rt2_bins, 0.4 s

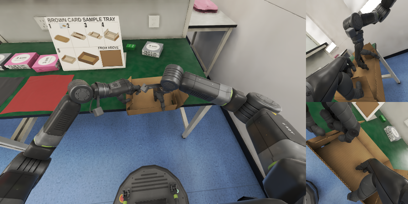R 484 -84 31, -27 -7 -96, 93 25 -28, 81, tips 14 0 125, 21 90 128, 4 101 124, -12 96 122, -28 97 106. L 486 42 95, 18 -39 -90, -37 82 -43, 20, tips 16 -22 106, 17 -71 108, 6 -44 74, -10 -40 66, -22 -39 60. Base. Head -6 46. Camera 147 -7 528, 57 -7 -82, -10 -99 2

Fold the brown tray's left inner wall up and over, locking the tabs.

0 128 128 127 128 128 128 91 128 132 128 128 126 128 128 126 128 128 127 128 128 127 128 129 122 123 134 132 128 207 128 128 128 128 128 128 128 128 128 128 128 128 128 128 128 128 128 128 128 128
